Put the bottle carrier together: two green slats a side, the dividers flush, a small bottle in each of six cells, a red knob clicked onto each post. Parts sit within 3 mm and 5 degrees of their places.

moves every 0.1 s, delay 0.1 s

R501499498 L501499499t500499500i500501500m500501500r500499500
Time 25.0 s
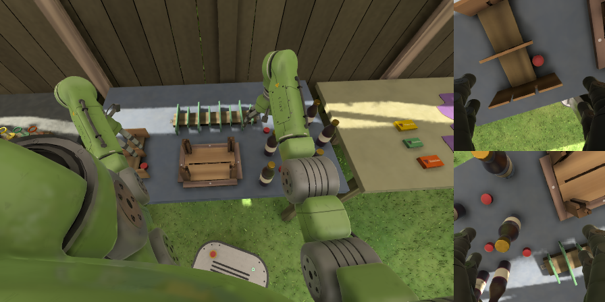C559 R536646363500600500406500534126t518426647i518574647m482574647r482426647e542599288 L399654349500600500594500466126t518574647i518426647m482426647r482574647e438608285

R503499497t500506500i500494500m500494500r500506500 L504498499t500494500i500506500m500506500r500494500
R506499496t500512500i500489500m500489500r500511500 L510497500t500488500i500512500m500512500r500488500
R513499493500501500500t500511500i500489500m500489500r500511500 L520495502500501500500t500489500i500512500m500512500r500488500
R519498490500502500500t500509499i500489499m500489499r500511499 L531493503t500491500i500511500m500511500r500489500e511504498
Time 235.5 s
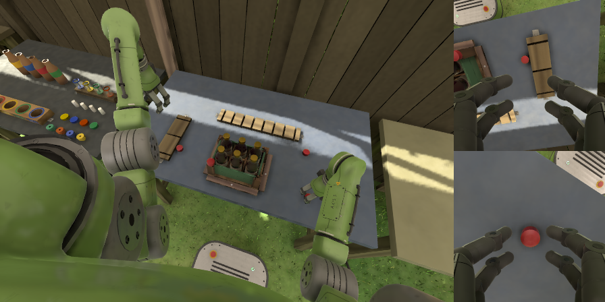C559 R586691309500600500402500482041t518471647i518529647m482529647r482471647e554634239 L436626375501600500415500553042t519529647i518471647m482471647r482529646e447591303

hold
R500500499
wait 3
R500505495
R500511492
R500517491
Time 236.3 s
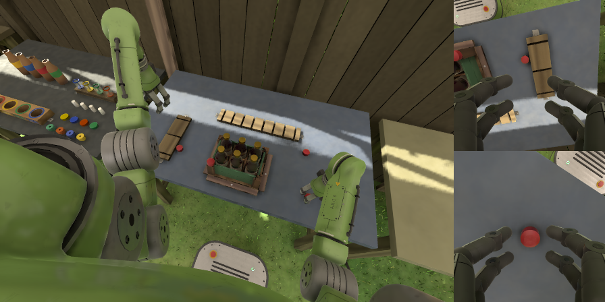C559 R586692308500600500402500482041t518471647i518529647m482529647r482471647e553635237 L436626375501600500415501553042t519529647i518471647m482471647r482529646e447591303

R501519494t500504500i500497500m500497500r500503500
R500518496t500506500i500494500m500495500r500505500
R500513498t500506500m500495500r500505500
R500506499t500504500i500495500m500495500r500505500
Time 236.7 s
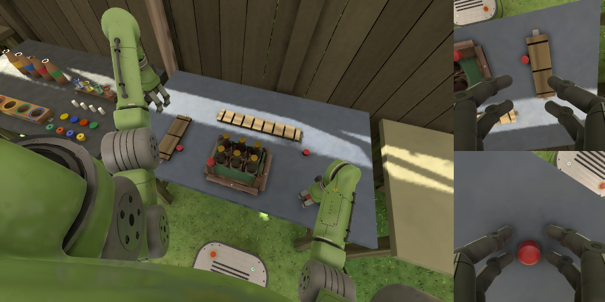C559 R586700306500600500402500482034t518476647i518525647m482526647r482474647e553637236 L436626375501600500415500553042t519529647i518471647m482471647r482529646e447591303

Rt500504499i500496499m500496499r500504499
R500500499t500508498i500489497m500489497r500511497
R500500499t500500499i500499500m500498500r500502500
R500498499t500498500
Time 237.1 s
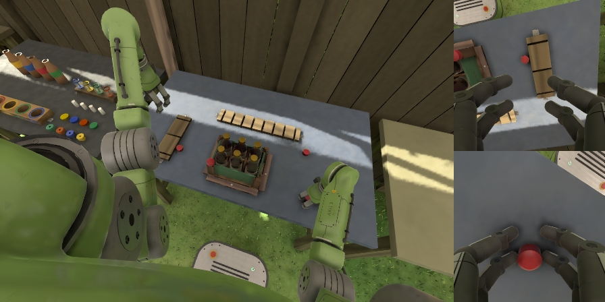C559 R586701306500600500402500482019t518482646i518518645m482522646r482478646e553637236 L436626375501600500415500553042t519529647i518471647m482471647r482529646e447591303

R500491499t500496501
R500482499m500498500r500502500
R498468500500499500500r500503500
R493457501500498500500m500497500
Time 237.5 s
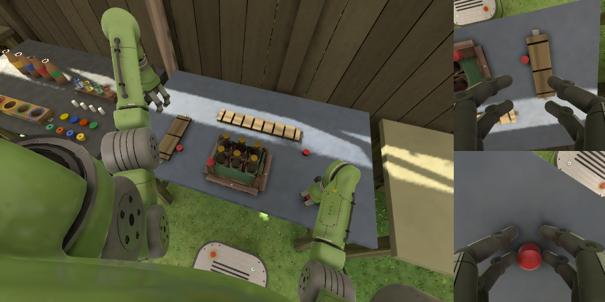C559 R586696306500600500402500482026t518479646i518521647m482523647r482477647e553635236 L436626375501600500415500553042t519529647i518471647m482471647r482529646e447591303

R484452503500497500500
R475453506500497500500m500497499r500503499
R464460509500495501500
R455470511500494501500m500496499r500504499
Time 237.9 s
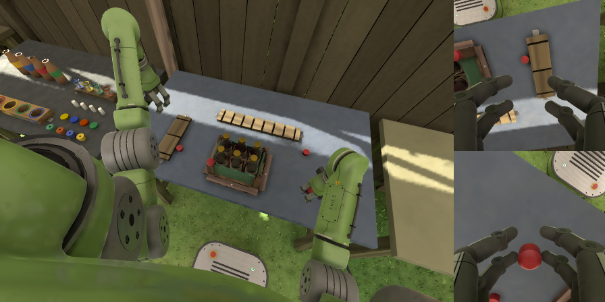C559 R578677308501600501402501478026t518479647i518521647m482522647r482478647e552630237 L436626375501600500415500553042t519529647i518471647m482471647r482529646e447591303

R449482511499493500500m500496499
R447490512499493500500
R446496513500492501500r500504499
R446498513500492501500
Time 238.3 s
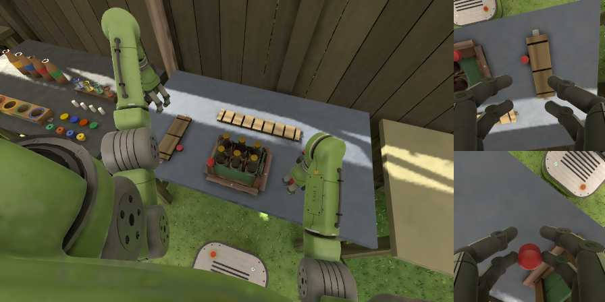C559 R557670314501600500405501469026t518479647i518521647m482522647r482478647e549628240 L436626375501600500415500553042t519529647i518471647m482471647r482529646e447591303

R447500512500493501500m500496498
R451499511500494501500m500495498
R462500508501495501500r500505498
R475500505501496501500
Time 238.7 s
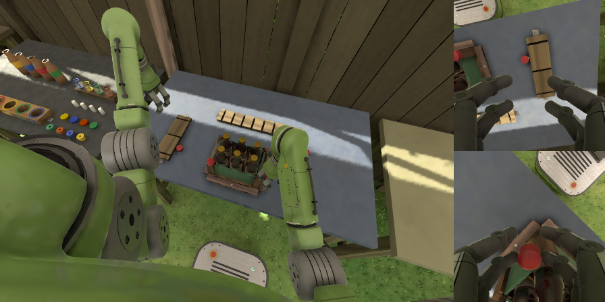C559 R537670319501600500409501459026t518479647i518521647m482522646r482478647e545628246 L436626375501600500415500553042t519529647i518471647m482471647r482529646e447591303

R488500502
hold
R501499499500500501500m500495499r500505499
hold
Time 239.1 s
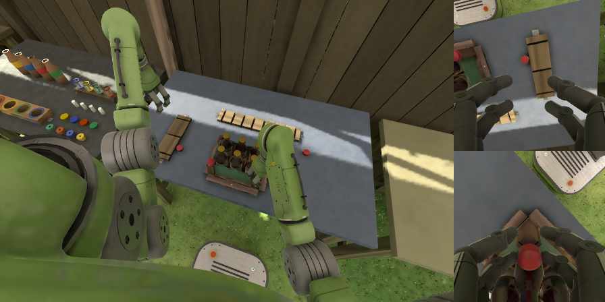C559 R532670321500600500410500457026t518479647i518521647m482522646r482478646e544628247 L436626374501600500415501553042t519529647i518471647m482471647r482529646e448591303

hold
R501503499
R501506499m500494499r500506499
R501508499
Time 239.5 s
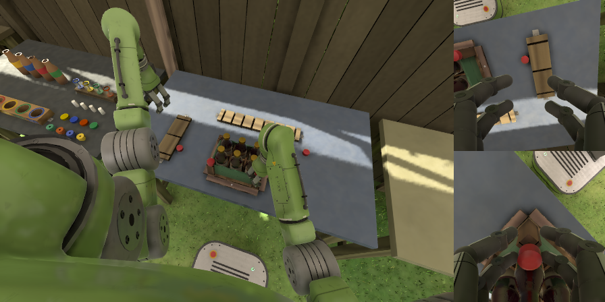C559 R532671321500600500410500457026t518479647i518521647m482522647r482478647e544629247 L436626374501600500415501553042t519529647i518471647m482471647r482529646e447591303

R501509499
R501509499
R501507499t500497500i500503500m500497499r500503499
R501504499t500494500i500506500m500501499r500499499
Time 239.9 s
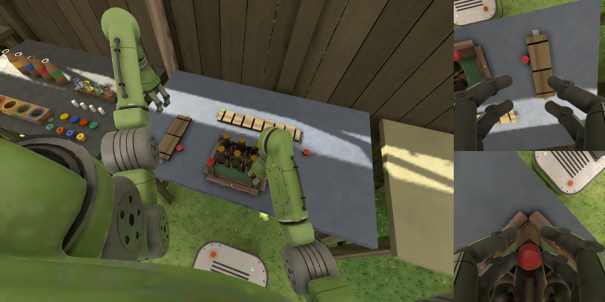C559 R532675321500600500410500457026t518479647i518521647m482522647r482478647e544631247 L436626374501600500415501553042t519529647i518471647m482471647r482529646e447591303

Rm500502499
Rm500502499r500498499
Rm500502499r500498499
Rm500503500r500497500
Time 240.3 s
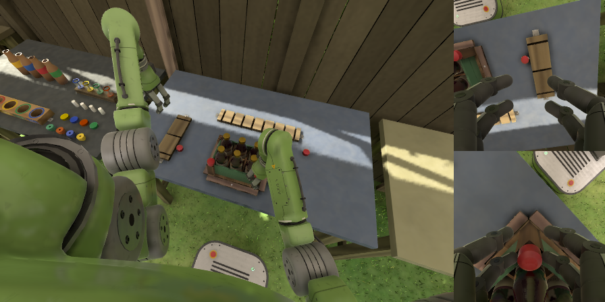C559 R532676321500600500410500457038t518473647i518526647m482524646r482477646e544631247 L436626375501600500415501553042t519529647i518471647m482471647r482529646e447591303

Rm500503501r500497501
hold
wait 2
R500488499
R500477499t500503500i500497500m500497500r500503500
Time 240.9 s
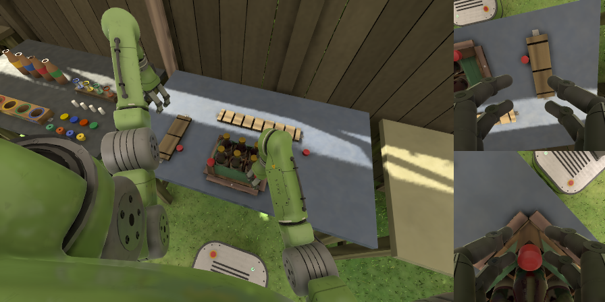C559 R532675321500600500410500457038t518473647i518527647m482527647r482473647e544630247 L436626374501600500415501553042t519529647i518471647m482471647r482529646e447591303

R501479499t500505500i500495500m500495500r500505500
R501490499t500505500i500495500m500495500r500505500
Rt500505500i500495500m500495500r500505500
Rt500505500i500495500m500495500r500505500
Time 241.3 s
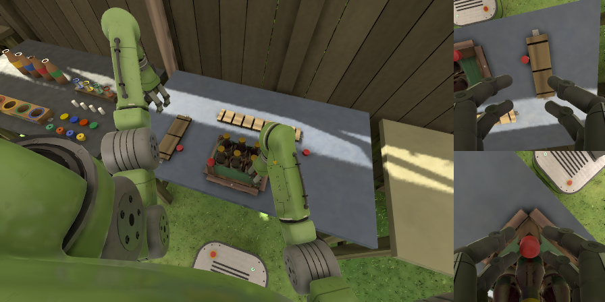C559 R532669321500600500410500457029t518478647i518522647m482523647r482478647e544628248 L436626375501600500415501553042t519529647i518471647m482471647r482529646e447591303

R500501498t500505500i500495500m500495500r500505500
Rt500505500i500495500m500495500r500505500
R501501499t500505500i500495500m500495500r500505500
R501501499t500505500i500495500m500495500r500505500
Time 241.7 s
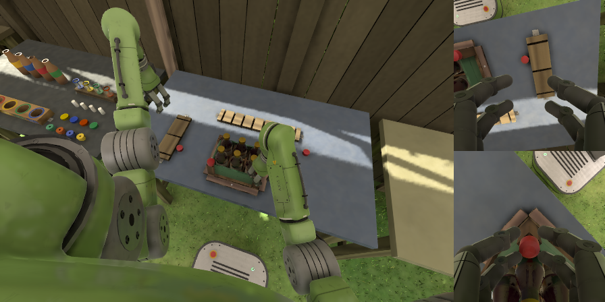C559 R532669321500600500410500457017t518484647i518517647m482517647r482483647e544628248 L436626374501600500415501553042t519529647i518471647m482471647r482529646e447591303

R501501499t500505500i500495500m500495500r500505500
R501501499t500505500i500495500m500495500r500505500
R501502499t500505500i500495500m500495500r500505500
R501505498t500505500i500494500m500495500r500505500
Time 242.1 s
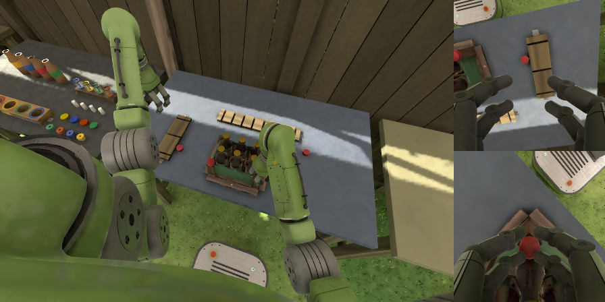C559 R532670321500600500410500457005t518490647i518511647m482512647r482489647e544628248 L436626374501600500415501553042t519529647i518471647m482471647r482529646e447591303

R500511497t500505500i500494500m500495500r500501500
R500518496i500495500m500494500
R500518497
R501515497t500503498i500494497m500495498r500508498
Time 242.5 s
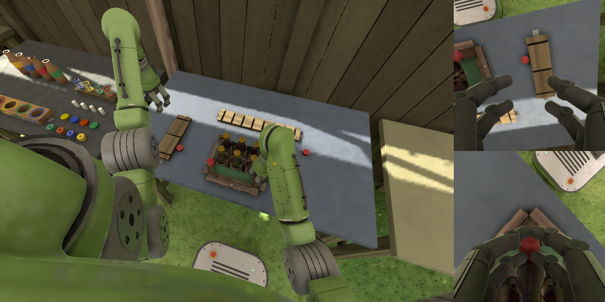C559 R532671322499600503410501457000t518494647i518507648m482508646r482488647e544630248 L436626375501600500415500553042t519529647i518471647m482471647r482529646e448592305

R502505499
R502494499
R500491499
hold
